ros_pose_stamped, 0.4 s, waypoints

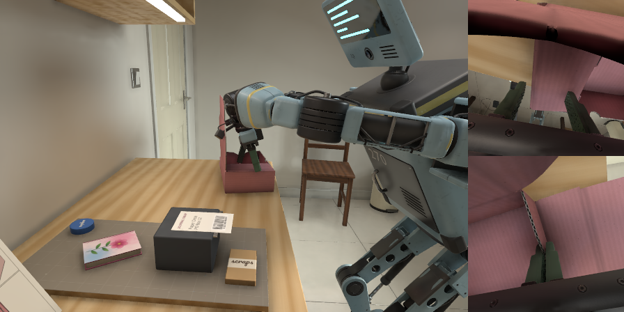R 538 -291 888, 25 1 -97, -1 -100 -1, 3. L 504 -70 941, -29 0 -96, -2 -100 1, 62. Base. Camera 626 797 1228, -6 -96 -29, -100 5 1
right_pose: {position: {x: 0.5384, y: -0.2914, z: 0.8881}, orientation: {x: -0.992, y: 0.007, z: -0.124, w: 0.004}}
right_gripper: {position: 0.0027}
left_pose: {position: {x: 0.5038, y: -0.0699, z: 0.9411}, orientation: {x: 0.989, y: -0.012, z: -0.149, w: 0.001}}
left_gripper: {position: 0.0620}
base: {forward: 0.0000, left: 0.0000, turn_left: 0.000}

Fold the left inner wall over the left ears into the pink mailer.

right_pose: {position: {x: 0.5389, y: -0.2905, z: 0.8887}, orientation: {x: -0.993, y: 0.012, z: -0.120, w: 0.004}}
right_gripper: {position: 0.0000}
left_pose: {position: {x: 0.4944, y: -0.0625, z: 0.8950}, orientation: {x: 0.971, y: -0.013, z: -0.239, w: -0.001}}
left_gripper: {position: 0.0327}
base: {forward: -0.0001, left: 0.0001, turn_left: 0.000}
